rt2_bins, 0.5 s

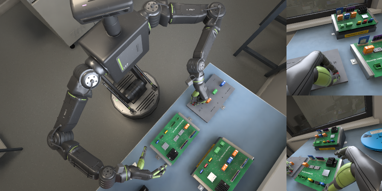R 498 -282 104, -2 85 -53, 100 3 1, 96, tips 15 -12 123, 21 106 124, 4 106 125, -13 107 122, -28 104 102. L 485 69 29, 5 -46 -88, -99 -11 -1, 0, tips 16 -37 125, 16 -53 126, 7 -44 73, -10 -40 66, -21 -39 59. Base. Camera 433 -226 842, -23 17 -96, 74 67 -6

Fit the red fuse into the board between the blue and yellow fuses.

0 128 128 128 128 128 128 0 128 128 128 128 128 128 128 128 128 128 128 128 128 128 128 126 101 155 127 128 126 255 128 130 129 128 125 129 128 128 125 128 128 125 128 128 126 128 128 128
